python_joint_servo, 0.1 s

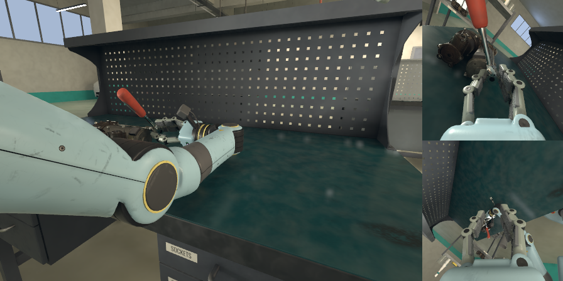R joints 109 -11 30 23 -107 -108, 700 -24 370, 28 40 -87, -69 -55 -47, 34. L joints 58 -1 41 -91 -91 -55, 658 455 71, 0 100 0, 81 0 59, 25. Torso joints 274. Head 26 16. Camera 166 41 214, 87 42 -27, 44 -90 0
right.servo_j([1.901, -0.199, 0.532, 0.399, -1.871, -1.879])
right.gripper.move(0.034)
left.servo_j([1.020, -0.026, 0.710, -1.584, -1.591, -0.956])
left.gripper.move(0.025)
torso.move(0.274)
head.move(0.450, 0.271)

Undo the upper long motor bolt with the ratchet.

right.servo_j([1.900, -0.199, 0.534, 0.399, -1.872, -1.879])
left.servo_j([1.027, -0.025, 0.696, -1.585, -1.589, -0.466])
left.gripper.move(0.017)
